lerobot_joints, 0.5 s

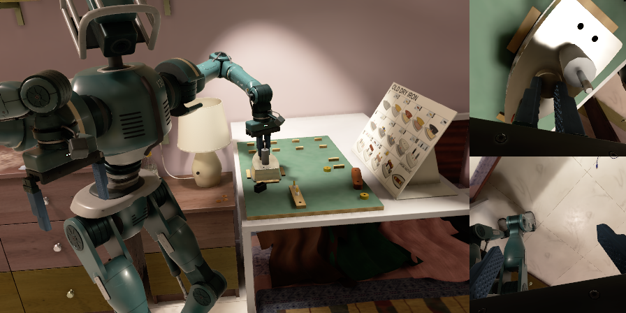R joints 10 106 10 124 -66 97 -145, 305 -372 274, 0 0 -100, 0 -100 0, 110. L joints 79 107 -93 137 -98 78 1, 242 398 87, 0 1 -100, -50 -87 -1, 16. Torso joints 390. Base. Camera 901 -714 603, -53 76 -38, 83 55 -6
{"right_j1.pos": 9.8, "right_j2.pos": 106.2, "right_j3.pos": 9.9, "right_j4.pos": 123.7, "right_j5.pos": -65.5, "right_j6.pos": 97.1, "right_j7.pos": -144.8, "right_grip.pos": 100, "left_j1.pos": 78.8, "left_j2.pos": 106.8, "left_j3.pos": -93.1, "left_j4.pos": 136.9, "left_j5.pos": -98.4, "left_j6.pos": 78.3, "left_j7.pos": 1.0, "left_grip.pos": 15, "t1.pos": 390.3, "forward.pos": 0.0, "left.pos": 0.0, "turn_left.pos": 0.0}

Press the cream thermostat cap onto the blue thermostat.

{"right_j1.pos": 9.3, "right_j2.pos": 106.8, "right_j3.pos": 10.6, "right_j4.pos": 123.3, "right_j5.pos": -64.9, "right_j6.pos": 97.0, "right_j7.pos": -145.0, "right_grip.pos": 100, "left_j1.pos": 84.8, "left_j2.pos": 106.4, "left_j3.pos": -84.3, "left_j4.pos": 137.5, "left_j5.pos": -88.5, "left_j6.pos": 89.5, "left_j7.pos": 1.2, "left_grip.pos": 15, "t1.pos": 388.0, "forward.pos": 0.0, "left.pos": -0.1, "turn_left.pos": 0.0}
